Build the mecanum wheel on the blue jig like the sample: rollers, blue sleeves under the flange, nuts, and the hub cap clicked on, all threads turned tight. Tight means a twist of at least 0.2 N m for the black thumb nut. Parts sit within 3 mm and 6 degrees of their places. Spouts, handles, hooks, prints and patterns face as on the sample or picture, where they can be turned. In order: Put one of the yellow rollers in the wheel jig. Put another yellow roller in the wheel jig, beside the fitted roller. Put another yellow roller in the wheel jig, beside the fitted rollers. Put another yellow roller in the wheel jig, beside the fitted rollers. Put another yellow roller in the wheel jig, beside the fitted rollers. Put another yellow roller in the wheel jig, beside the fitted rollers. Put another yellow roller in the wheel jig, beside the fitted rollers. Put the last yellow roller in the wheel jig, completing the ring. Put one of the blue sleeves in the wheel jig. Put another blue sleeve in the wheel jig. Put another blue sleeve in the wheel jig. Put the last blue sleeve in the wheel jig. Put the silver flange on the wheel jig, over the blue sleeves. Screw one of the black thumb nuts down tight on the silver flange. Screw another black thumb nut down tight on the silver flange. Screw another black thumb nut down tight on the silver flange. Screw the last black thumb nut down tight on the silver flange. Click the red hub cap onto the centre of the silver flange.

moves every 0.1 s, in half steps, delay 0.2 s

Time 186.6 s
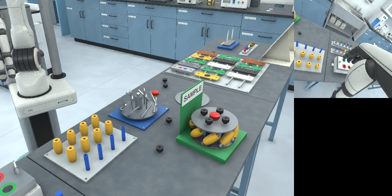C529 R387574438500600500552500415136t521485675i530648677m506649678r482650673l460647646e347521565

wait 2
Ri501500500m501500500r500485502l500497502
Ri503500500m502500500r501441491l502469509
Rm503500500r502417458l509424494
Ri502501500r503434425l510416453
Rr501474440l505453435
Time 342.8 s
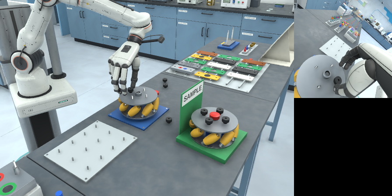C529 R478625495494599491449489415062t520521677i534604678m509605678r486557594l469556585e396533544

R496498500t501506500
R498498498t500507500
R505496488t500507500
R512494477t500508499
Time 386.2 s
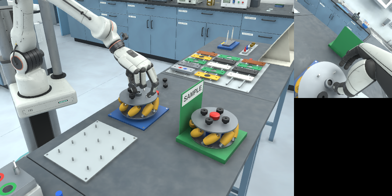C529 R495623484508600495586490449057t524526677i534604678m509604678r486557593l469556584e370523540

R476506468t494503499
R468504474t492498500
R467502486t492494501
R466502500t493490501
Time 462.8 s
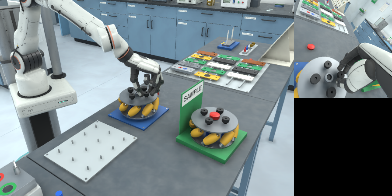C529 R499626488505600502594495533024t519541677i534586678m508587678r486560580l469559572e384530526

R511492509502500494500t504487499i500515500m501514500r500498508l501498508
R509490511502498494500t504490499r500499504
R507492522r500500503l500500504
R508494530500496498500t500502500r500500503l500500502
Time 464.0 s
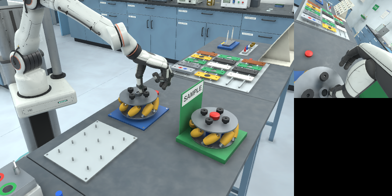C529 R508624494508600504592492539076t528507677i534604678m509604677r486557594l470556584e390533525

R500504472500490496500t488541496
R493504478500490494500t483541495
R488504495500490496500t482542494
R483504513502490498500t486537492
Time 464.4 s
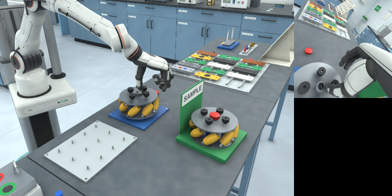C529 R507624489507600505590492543070t537512677i534604678m509604677r486557594l469555585e391535522

R478500528502492498500t498518495
R476494530500494498500t499501500
R486492529500494500500t502489504
R496494526500494500500t504481505
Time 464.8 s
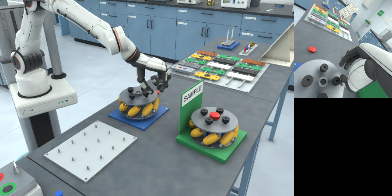C529 R504625491509600505587490548025t513558669i534604678m509604677r486557594l469555585e390534522

R507498522500494500500t502479505
R517504515500494500500t503479504
R522506503502494502500t504480503
R522508493502494500500t504481503
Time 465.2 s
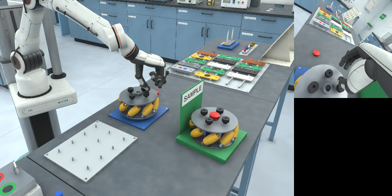C529 R504623497509599505585490552038t516545673i534604678m509604677r486557594l469555585e389533524

R517506479500494500500t502483502
R510504471500494500500t500484501
R500504466500492498500t496484501
R489506463500492498500t492483501
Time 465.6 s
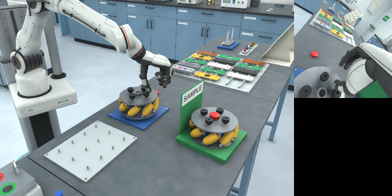C529 R509624497508600506582490556051t526532676i534604678m509604677r486557594l469555585e394537522

R478506465498492498500t490479502
R468506474498494500500t490474502
R461506491500494500500t496471502
R466502508502494500500t502485500
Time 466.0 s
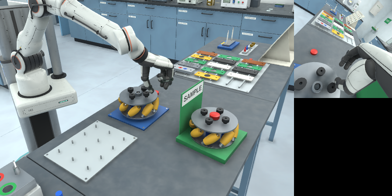C529 R509624492508599506579489560044t521539675i534604678m509604677r486557594l469555585e396539519

R481498509500496500500t503508500
R492498505t504516500
Rt503515500
Rt502509499
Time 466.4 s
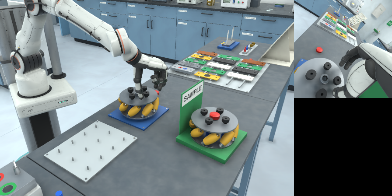C529 R503625491508599507577489563070t518513677i534604678m509604677r486557594l469555585e393537519

Rt502510499
Rt502510499
R498496504t502511499
R493494515500498500500t502512499
R488492525500496500500t503513499
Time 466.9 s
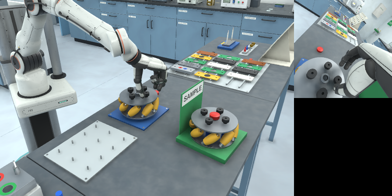C529 R503625491508599507577490563061t520522677i534604678m509604677r486557594l469555585e393537519

R492490533t504514499
R502490534502496500500t504516499
R514492527t501516498
R521498517500496500500t498513498
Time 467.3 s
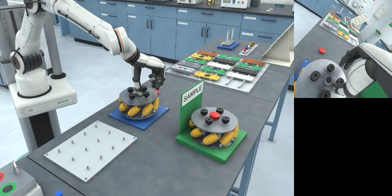C529 R501625494507600506576490564060t522523677i534604678m509604677r486557594l469555585e392536521

R529500508500496498500t498515498
R532502498502494498500t496518497
R531504486t492522497
R529502478502494498500t490525496
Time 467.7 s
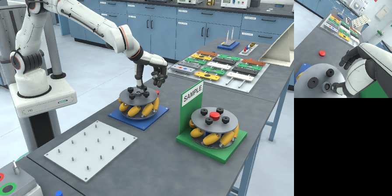C529 R504624498507600506574491566063t528520678i534604678m509604677r486557594l469555585e394537521

R518502471t488523496
R504500466500492496500t484510498
R482500477t494493501
R473496488500494498500t498486502
